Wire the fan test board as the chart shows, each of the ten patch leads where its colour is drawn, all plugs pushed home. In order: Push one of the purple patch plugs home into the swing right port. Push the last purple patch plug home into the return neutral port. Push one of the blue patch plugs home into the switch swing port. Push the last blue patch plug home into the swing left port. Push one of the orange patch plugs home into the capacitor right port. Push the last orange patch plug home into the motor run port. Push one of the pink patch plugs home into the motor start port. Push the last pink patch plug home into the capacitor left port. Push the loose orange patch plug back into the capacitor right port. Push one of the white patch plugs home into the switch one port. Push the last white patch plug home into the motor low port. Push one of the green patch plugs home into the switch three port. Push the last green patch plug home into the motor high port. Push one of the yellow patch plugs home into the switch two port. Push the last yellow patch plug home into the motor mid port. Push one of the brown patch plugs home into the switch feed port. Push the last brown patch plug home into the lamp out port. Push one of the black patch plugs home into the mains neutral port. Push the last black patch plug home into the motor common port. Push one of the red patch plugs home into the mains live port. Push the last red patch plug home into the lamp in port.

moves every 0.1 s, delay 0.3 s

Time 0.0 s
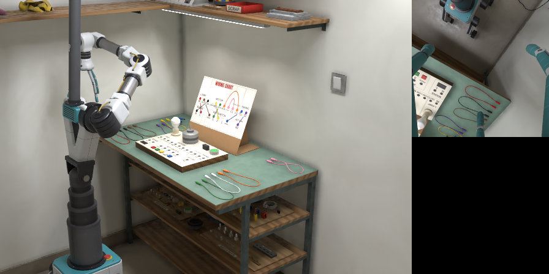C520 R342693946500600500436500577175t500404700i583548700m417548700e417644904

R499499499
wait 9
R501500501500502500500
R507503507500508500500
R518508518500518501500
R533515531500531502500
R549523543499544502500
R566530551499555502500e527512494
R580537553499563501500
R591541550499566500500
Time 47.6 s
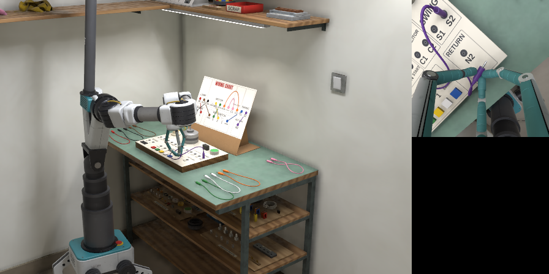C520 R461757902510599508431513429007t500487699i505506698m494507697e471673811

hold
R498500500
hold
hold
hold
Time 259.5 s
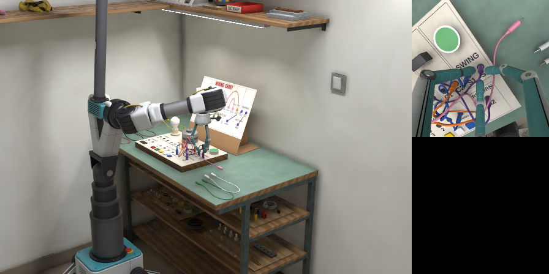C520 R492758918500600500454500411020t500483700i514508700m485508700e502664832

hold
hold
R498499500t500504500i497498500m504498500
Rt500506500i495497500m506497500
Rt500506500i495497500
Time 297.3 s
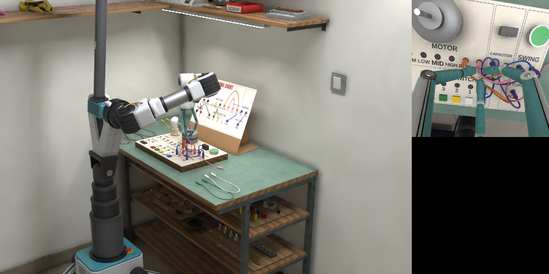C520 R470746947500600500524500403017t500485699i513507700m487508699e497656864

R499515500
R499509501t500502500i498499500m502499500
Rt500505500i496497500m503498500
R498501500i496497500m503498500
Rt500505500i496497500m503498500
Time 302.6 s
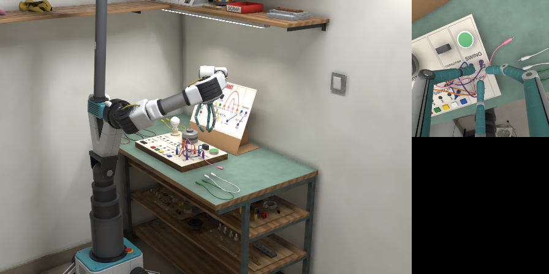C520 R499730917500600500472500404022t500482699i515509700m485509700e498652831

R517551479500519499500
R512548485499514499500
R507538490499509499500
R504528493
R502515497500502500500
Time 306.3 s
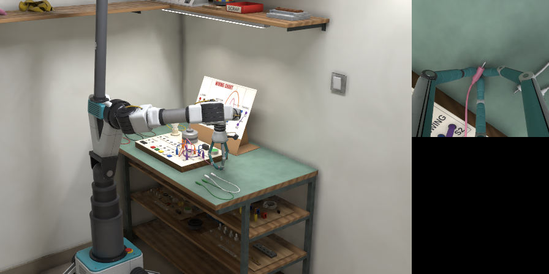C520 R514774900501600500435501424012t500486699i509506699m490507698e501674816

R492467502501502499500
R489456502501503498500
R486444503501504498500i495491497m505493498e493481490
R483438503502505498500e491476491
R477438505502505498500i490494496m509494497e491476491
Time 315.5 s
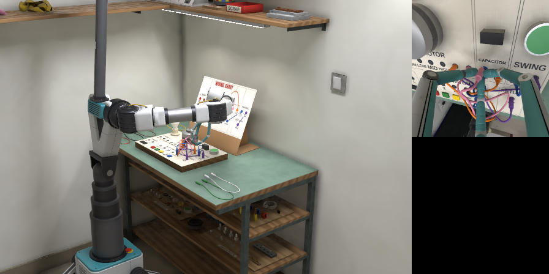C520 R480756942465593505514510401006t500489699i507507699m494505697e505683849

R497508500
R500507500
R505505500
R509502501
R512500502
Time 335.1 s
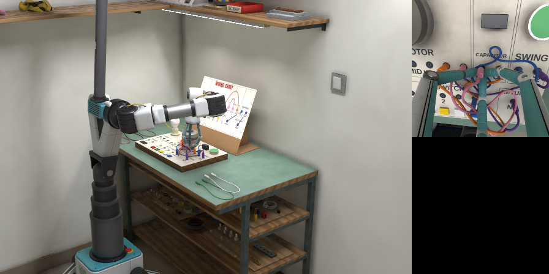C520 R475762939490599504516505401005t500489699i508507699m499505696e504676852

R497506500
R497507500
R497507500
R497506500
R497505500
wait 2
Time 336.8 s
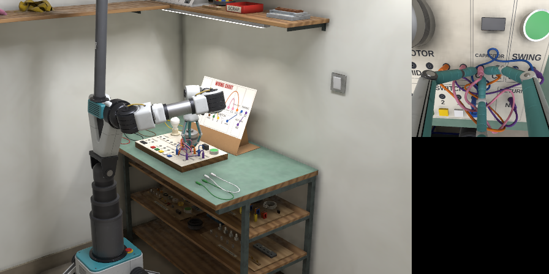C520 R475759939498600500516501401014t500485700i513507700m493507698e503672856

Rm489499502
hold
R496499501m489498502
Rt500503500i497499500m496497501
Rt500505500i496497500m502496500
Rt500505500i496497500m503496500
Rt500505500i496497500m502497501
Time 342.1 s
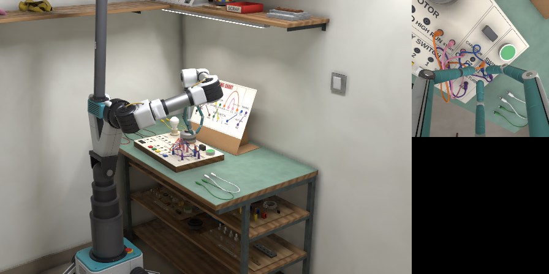C520 R480739933509599486579484440022t500483699i515509700m484509700e500661859

R498509500
R498503500
hold
hold
R499500500501507498500t500501500i498499500m502499500
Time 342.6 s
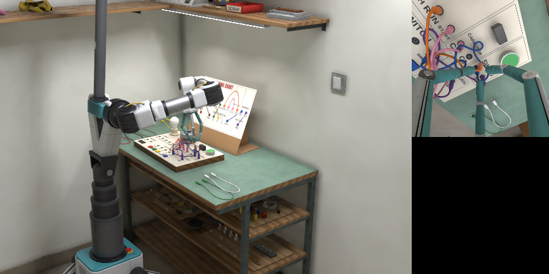C520 R481748931514597482590480462022t500483699i515509700m484508700e501666861

R499501500503516496500i499499500m501500500
R499502499505529494500
R498503499507538492500e500497497
R499504498508545491500
R499504498508546491500
R499505498508545491500
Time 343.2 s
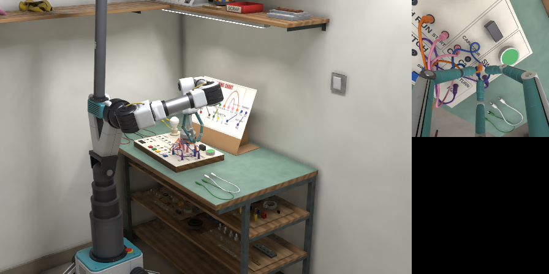C520 R481749931515597483579478443020t500484699i514508700m486508700e501666861

R499506498507541492500
R499509498505530494500e501500499
R500512497503518497500
R501514497502508498500
R501514498
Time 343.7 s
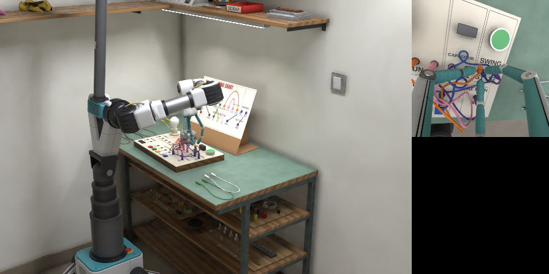C520 R481752930517597484525480405020t500484699i514508700m486508700e501665860

R500511498
R500508499
hold
hold
hold
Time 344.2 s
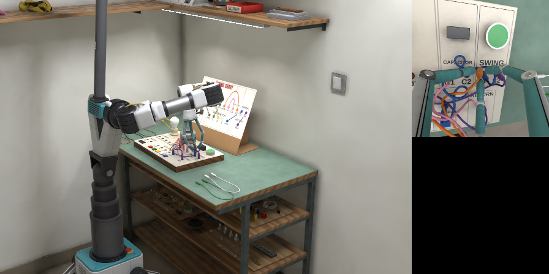C520 R482757929517597485514482403020t500484699i514508700m486508700e501666860

Rt500503500i497499500m503498500
R499499501t500505500i495498500m505497500
Rt500505500i495497500m505497500
Rt500505500i495497500m505497500
R498499501t500501500i495497500m505497500
Rt500503499i495497498m505497498
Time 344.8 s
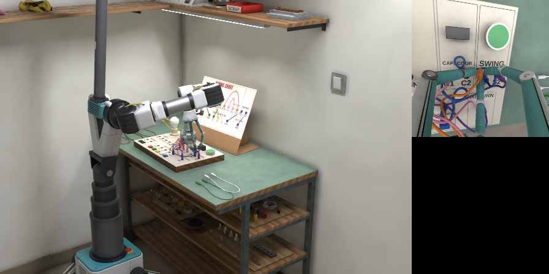C520 R482758929517597485514482403012t500487699i511506700m489506700e501667860

Rt500510496i488493494m513493494
Rt500516493i481489490m520489490
Rt500517493i480488490m521488490
R499499500500500501500
R498498500501500503500
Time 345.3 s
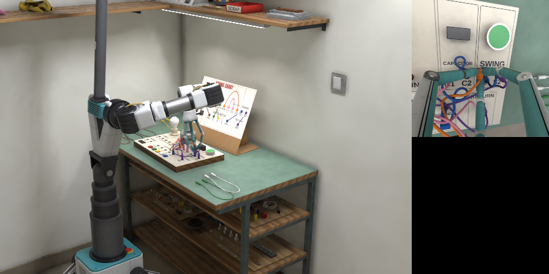C520 R482758929517597485514482403007t500489699i508505700m492505700e501667860

R497498500503500505500m520487490
R496497500506500509500
R495497500509500512500
R494497500509500513500
R493498500508500512500
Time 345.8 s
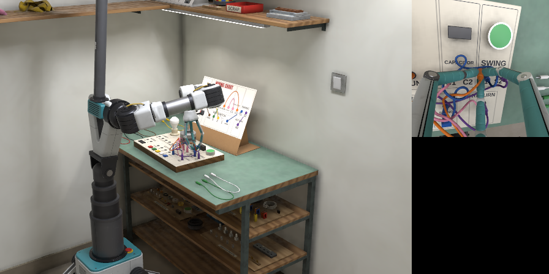C520 R481758929513598486515485402006t500490699i508505699m492505700e502668858

R491499501506500508500
R491501503503500505500
R492501503
R493501503
hold
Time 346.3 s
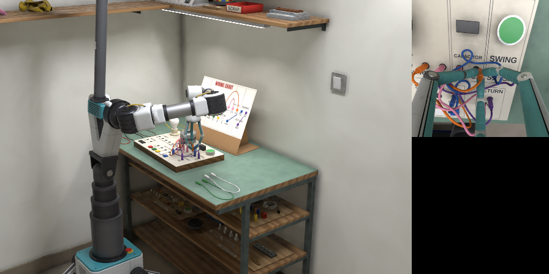C520 R478758930497600498516498401006t500490699i508505699m492505700e504673848

hold
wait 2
R498500500
R498501499
R498503499
R499504500t500515495i480488490m520486490
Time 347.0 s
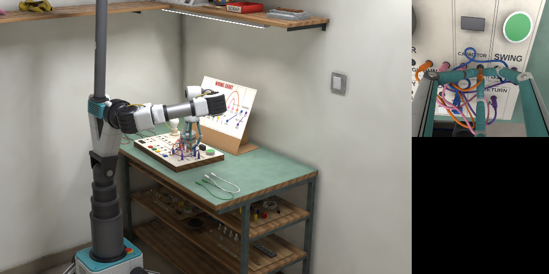C520 R476758931496600498516499401006t500490699i508505699m492505700e504674848

R499505500
R499505501
R498505500
R499506500
R499506500
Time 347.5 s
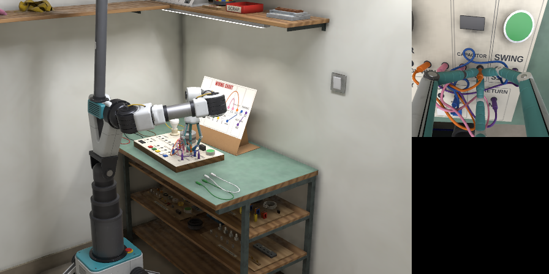C520 R476760931496600498516499401006t500490699i508505699m492504700e505675848

R499506500
R499504500
hold
Ri482488492m520487490
hold
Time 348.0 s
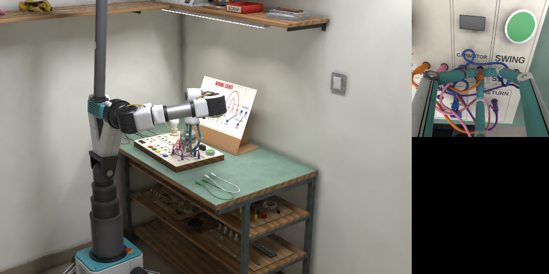C520 R476761931496600498516499401006t500490699i507505699m492504699e505675848

hold
R499502500t500508497i490494496m510493495
R499500500t500501500i499500500m500500501
R498495500500500498500t500499500i501500500m499500500
R497491499501500497500t500498500i501501500m499501500
R497487500501500496500t500498500i501501500m499501500
R497485500501500497500i501500500m499501500
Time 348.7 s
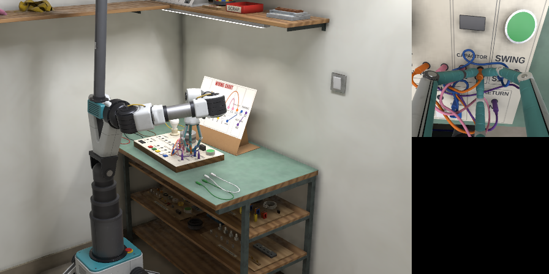C520 R476761931496600498516499401009t500489699i508505699m490505700e505675848

R497489500501500498500m499500500
Rt500501500
R499497500t500499500i501501500m498501500
Rt500502500i498499500m503499500e499496499
Rt500504500i496498500m505498500
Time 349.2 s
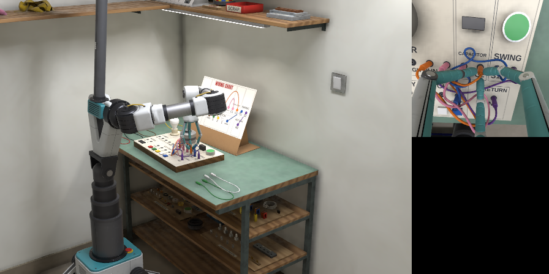C520 R476757931500600499516499401012t500487699i510506699m489506700e504673848

hold
Rt500504501i496497500m505497500
Rt500504501i500499500m505497500
Rt500502500i496498499m504498499
Rt500508497i489494496m510494496
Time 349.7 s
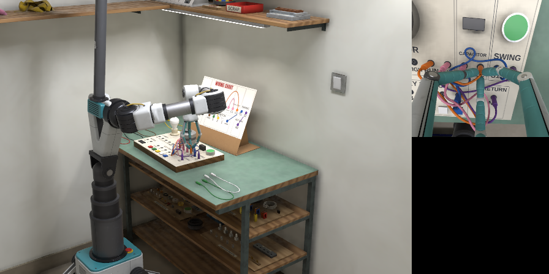C520 R476757931500600500516500401006t500490699i508505700m493504700e504671848

Rt500509496i487493495m511493495
Rt500507497i490494496m509494496
R498501500
R499504500
R499507500
R499511500t500508498i489494496m510494496
R499514499t500509497i488493495m511494495
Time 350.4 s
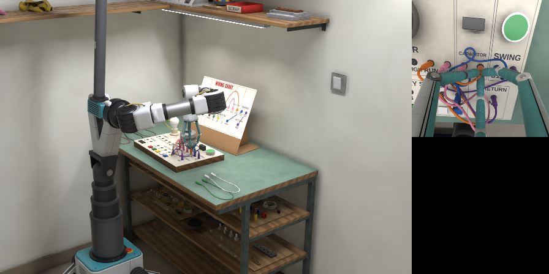C520 R476757931500600500516500401002t500492699i507504700m495503700e504671848

R500516499t500510497i487492495m512493495
R500517499
R501515500
hold
hold
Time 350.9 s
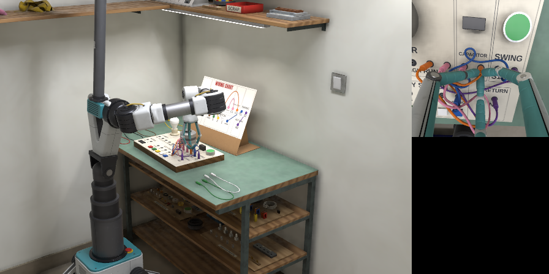C520 R476759931500600500516500401001t500492699i507504699m495503699e504672848

R500512500
R500509500t500508497i489493497m511494497
R500505500m510494497
R500501500t500507498i490493497
R500497499t500504499i494496498m505497498
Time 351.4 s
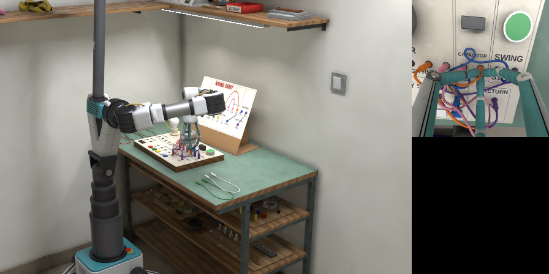C520 R476759931500600500516500401001t500492699i507505699m495503698e504673848

R500493499t500497500i502500500m497501500
R499487500t500492500i507503500m492505500
R499481500t500492500i508504500m492505500
R498473500
R498467500
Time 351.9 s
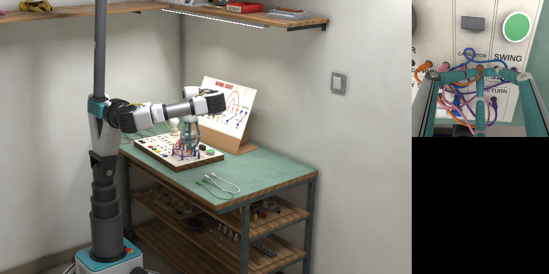C520 R476758931500600500516500401005t500490699i508505699m493504699e504673848

R498459501m499501500
R498454501
R498451501e494478498
R498452500
R498460500
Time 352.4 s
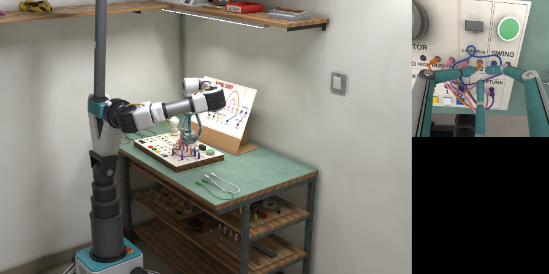C520 R476745931500600500516500401021t500483699i515508699m485508699e503668847

R499471500
R499484500
hold
hold
hold
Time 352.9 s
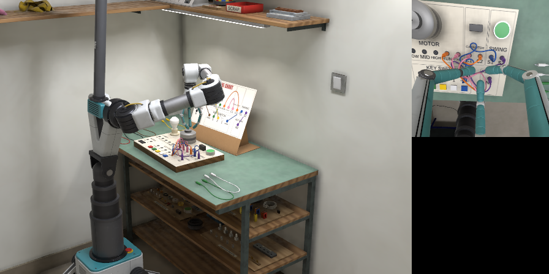C520 R476728931500600500516500401021t500483699i515508699m485509699e501659846

R501499494
R504499485500499500500
R509500471500495500500
R512500458500490500500
R517501445500483500500e499514441
R521501435499477500500e495516430
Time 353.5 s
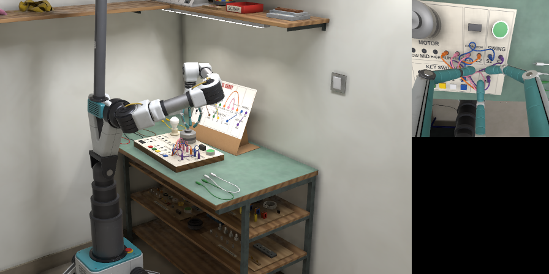C520 R477728929500600500516500401021t500483699i515508699m485509699e501659844

R523503428499472500500
R523505427499468500500
R521514433499466500500
R518524441499465500500
R515539452499466500500
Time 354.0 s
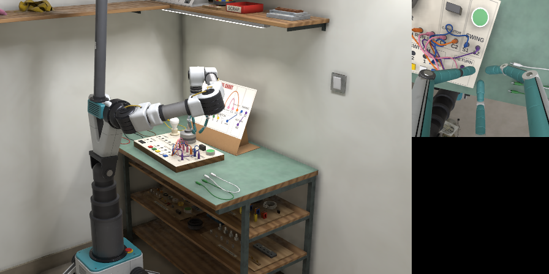C520 R485728906500600500541500409021t500483699i515508699m485509699e500665819

R512548462499469500500
R508552472499475499500e485523468
R505550480500481499500e486519475
R503539487500488499500e490513483
R501528491500493500500
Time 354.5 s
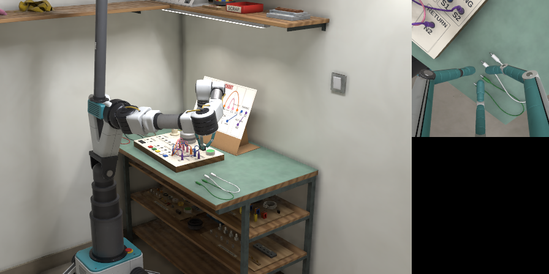C520 R494740881500600500579500439022t500483699i515508699m485509699e493678793

R500515495
hold
R499501500
hold
hold
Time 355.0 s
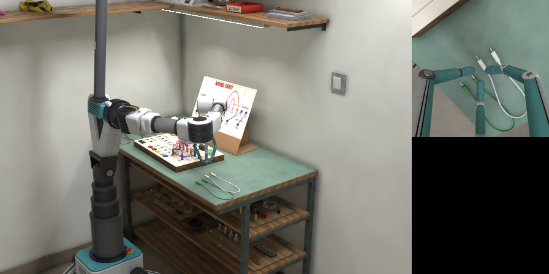C520 R496757875500600500589500455022t500483699i515508699m485509699e489684787

R499506500500499500500
R499514499500498500500
R499527498500496500500
R499535497500496500500
R498535497500496500500
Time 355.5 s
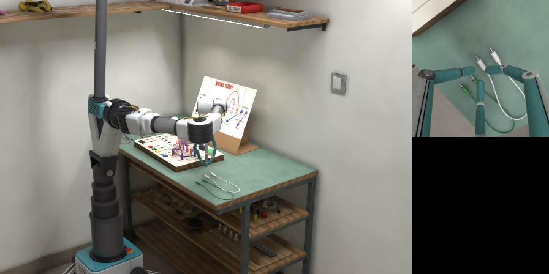C520 R496759875500600500590500456022t500483699i515508699m485509699e489684787

R498530498
R499519500501499499500
R498512500
hold
hold
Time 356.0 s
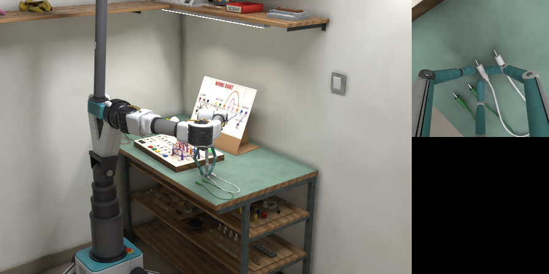C520 R496772873500600499592500460022t500483699i515508699m485509699e489687786

R499500500
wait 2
Rt500504500i496498500m503498500
hold
Rt500505500
Rt500505500i501500500m504498500
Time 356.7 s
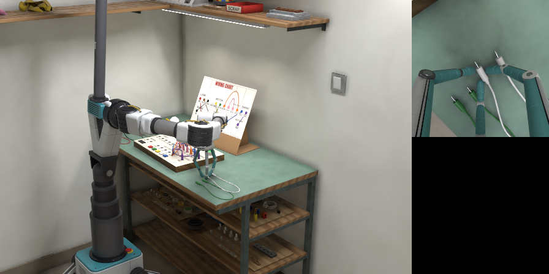C520 R496774874500600500592500460021t500483699i515508699m485509699e489688786

Rt500503499i496497499m503498499
Rt500506498i492495497m506497498
hold
Rt500505498m506498498
Ri491496498
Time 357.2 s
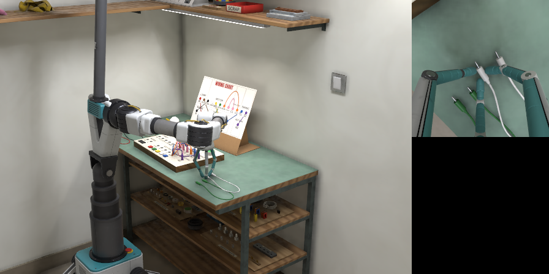C520 R496774874500600500592500460016t500486700i514508700m489506699e489688786

Rt500504499
hold
hold
R498499500t500507498i487493496m509497497
R498496500i486493495m510496496
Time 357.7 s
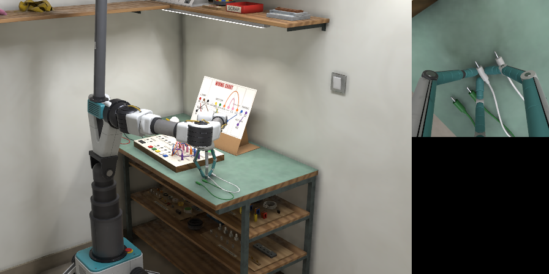C520 R496774874501600500592500460012t500488698i513507699m490505698e489688786

R497489501m509497497
R496479502t500506498i486492495
R494466504500500499500i487490495
R491455506501500498500e498489497
R489444508502501497500e499484500
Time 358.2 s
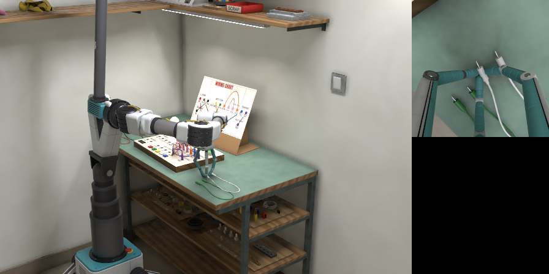C520 R496773874500600500592500460009t500490698i512508699m492502697e489688786

R486437510502501497500
R482437513502501497500
R476443518502501497500i488489495m507501499
R468455524502501497500
R461467530502501496500
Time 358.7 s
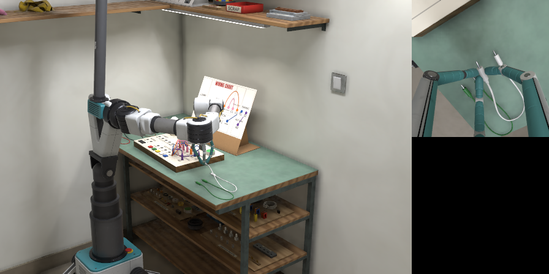C520 R493754876503600502591498459008t500490698i512508700m493502697e489683786

R455482535502501497500e517478539
R451496537502501497500e518479546
R450510534e517483548
R451522529501500498500m507502498e516489548
R455534520501500499500
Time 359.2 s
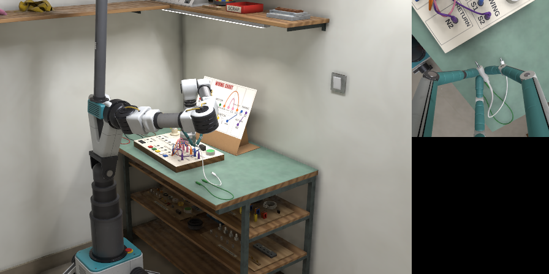C520 R480736887509599505591494458008t500490698i513507700m493502698e495674798

R460542512
R465544505501500500500i486493495m506498497
R470540501
R477532500
R484522500
